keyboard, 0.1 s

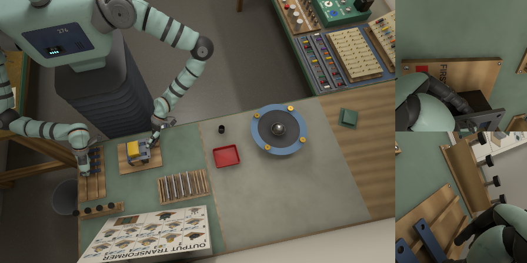R -561 1048 247, -33 94 -10, 21 -3 -98, 12, tips 12 22 104, 13 56 105, 5 37 62. L -286 1023 343, -46 -3 -89, 11 -99 -2, 5, tips 12 -30 104, 18 -47 105, 4 -48 105. Base. Camera 1097, -6 93 37, 100 7 0

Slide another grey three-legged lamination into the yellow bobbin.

L> d2 f1 z12 thumb 0 4 0 index 0 -8 0 middle 0 -7 0
